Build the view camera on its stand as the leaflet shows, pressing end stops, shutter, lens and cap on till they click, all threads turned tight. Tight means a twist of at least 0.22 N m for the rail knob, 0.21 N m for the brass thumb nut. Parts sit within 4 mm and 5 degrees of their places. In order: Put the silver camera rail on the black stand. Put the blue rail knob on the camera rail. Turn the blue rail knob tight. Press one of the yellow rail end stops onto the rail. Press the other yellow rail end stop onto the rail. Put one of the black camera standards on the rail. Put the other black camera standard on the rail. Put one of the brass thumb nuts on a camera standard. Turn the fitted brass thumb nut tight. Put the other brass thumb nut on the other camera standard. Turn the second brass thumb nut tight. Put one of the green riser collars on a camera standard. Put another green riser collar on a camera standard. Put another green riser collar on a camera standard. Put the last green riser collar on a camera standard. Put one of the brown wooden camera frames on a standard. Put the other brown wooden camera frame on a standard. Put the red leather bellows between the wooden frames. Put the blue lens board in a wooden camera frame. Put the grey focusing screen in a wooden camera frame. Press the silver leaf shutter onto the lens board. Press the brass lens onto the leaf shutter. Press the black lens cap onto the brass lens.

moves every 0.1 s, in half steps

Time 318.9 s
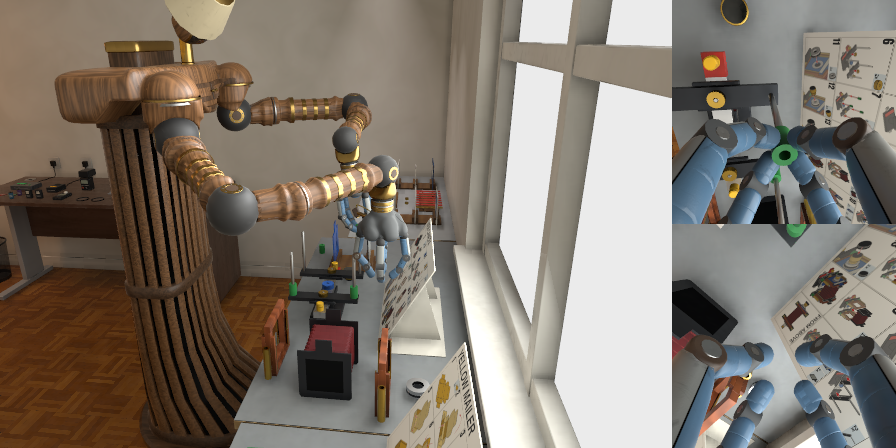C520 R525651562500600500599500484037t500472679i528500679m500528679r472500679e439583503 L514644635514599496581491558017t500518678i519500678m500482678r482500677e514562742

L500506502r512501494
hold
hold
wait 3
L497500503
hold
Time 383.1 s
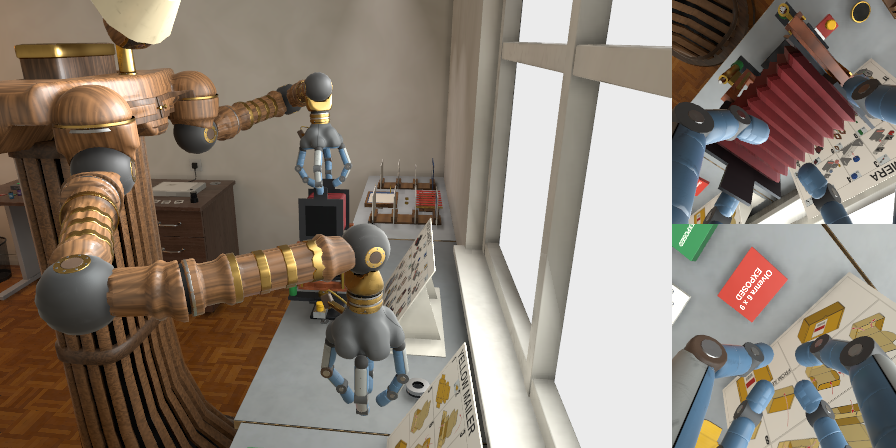C520 R506650435500600500599500484037t500472679i528500679m500528679r472500679e405581406 L487602618504600491516508598145t500583679i532500671m499419678r467500672e454551722

L498498500
hold
hold
hold
L498498501
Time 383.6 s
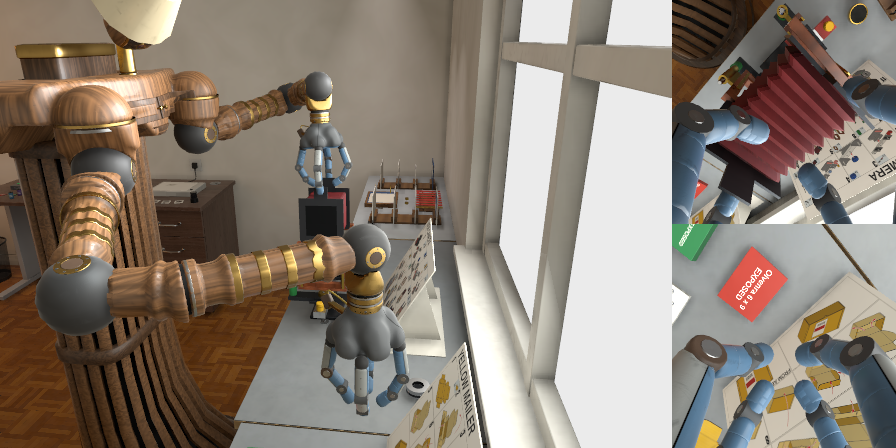C520 R506650435500600500599500484037t500472679i528500679m500528679r472500679e405581406 L487602618504600493516506599145t500583679i532500671m499418678r467500672e455550722

L498494501
hold
L500498500
L500502498500502500500
L500506500
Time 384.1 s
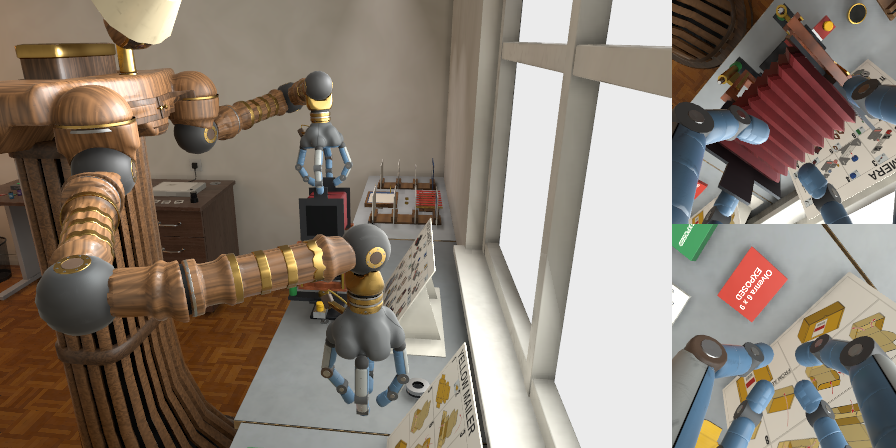C520 R506650435500600500599500484037t500472679i528500679m500528679r472500679e405581406 L488602618504600493516506598145t500583679i532500671m500419678r467500672e455550721

L498510501
L498512501
L498498501500500500500
L498496501502500499500m502549491
hold
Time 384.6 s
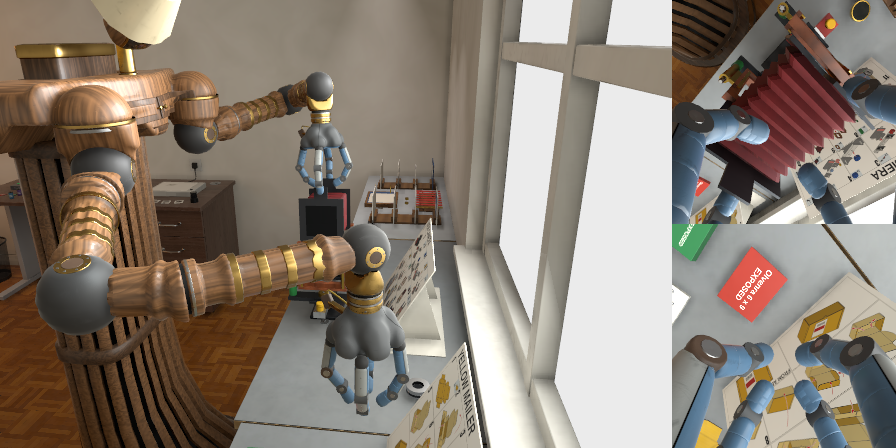C520 R506650435500600500599500484037t500472679i528500679m500528679r472500679e405581406 L488602618504600492516508598145t500583679i532500671m500418678r467500672e455551722

hold
hold
hold
L498502501505500497500
L498504501507498498500
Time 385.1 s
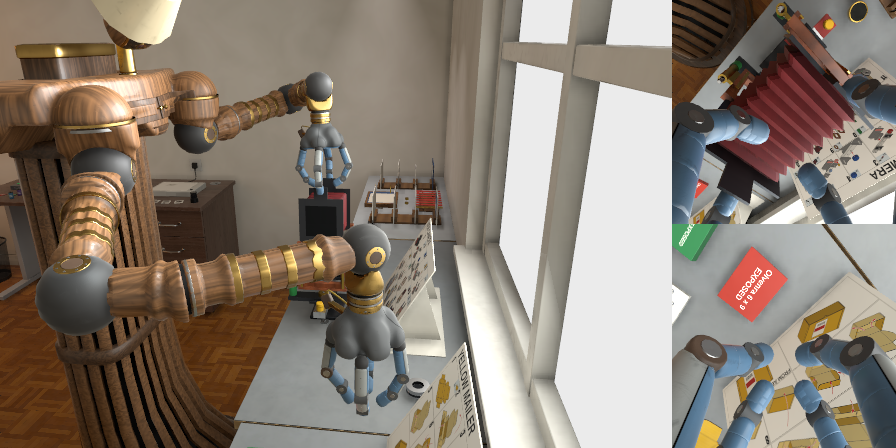C520 R506650435500600500599500484037t500472679i528500679m500528679r472500679e405581406 L488602618504600493516506598145t500583679i532500671m500418678r467500672e455550721

hold
L499504504
hold
L500504506
L499504506m499550491
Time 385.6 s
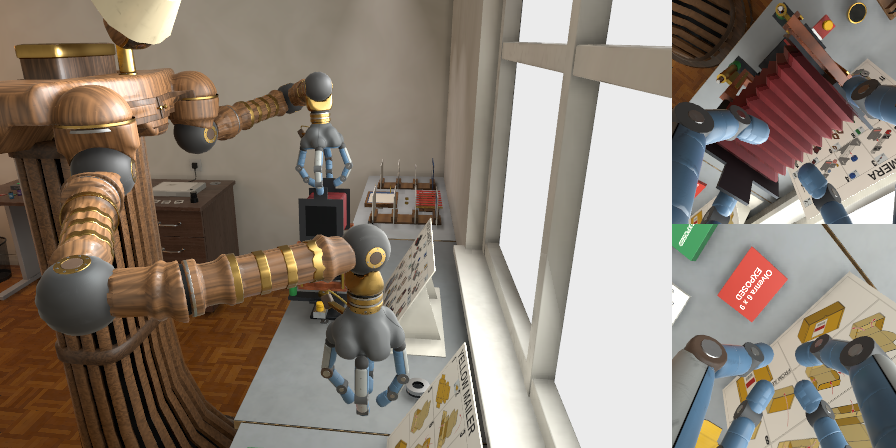C520 R506650435500600500599500484037t500472679i528500679m500528679r472500679e405581406 L488602618504600493516506599145t500583679i532500671m501418678r467500672e455550721

L497504505
hold
L497502505
L495502503
hold
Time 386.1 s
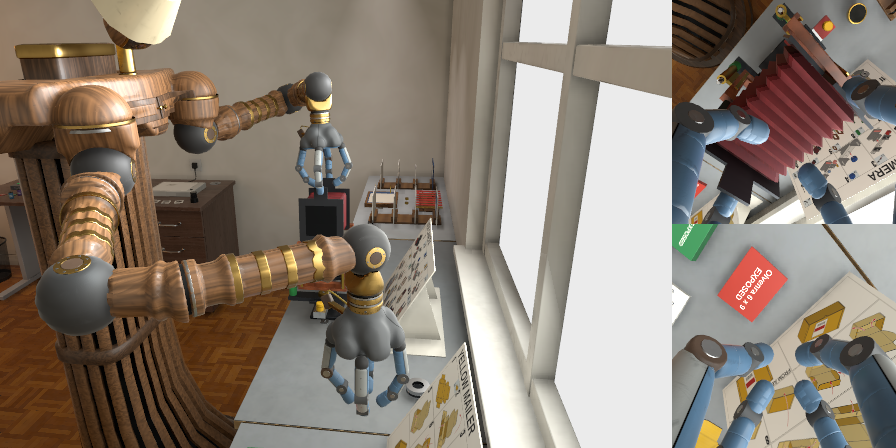C520 R506650435500600500599500484037t500472679i528500679m500528679r472500679e405581406 L487602618504600493516506599145t500583679i532500671m500418678r467500672e455550722

L496504501
L496504499
L498504500
L500504500
hold
